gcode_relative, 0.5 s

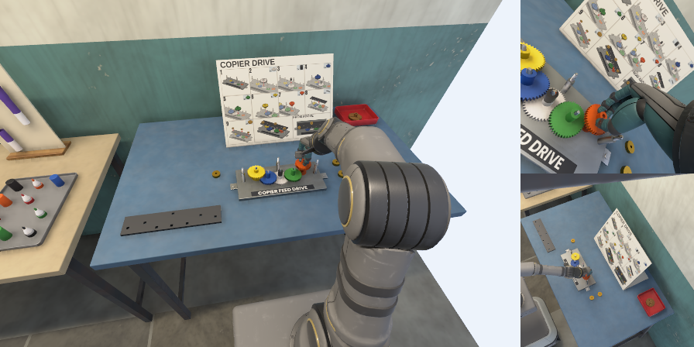R 528 -78 64, 3 2 -100, 100 -1 3, 7, tips 12 28 104, 20 47 105, 5 47 105. Base. Head -9 47. Camera 18 146 573, 68 -11 -73, -16 -99 0

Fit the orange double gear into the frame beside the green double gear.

G91 G1 X0.0 Y-1.0 Z-9.6 A0.0 B0.0 C0.0 S0.0
M100 (thumb) 1.6 0.0 -0.1
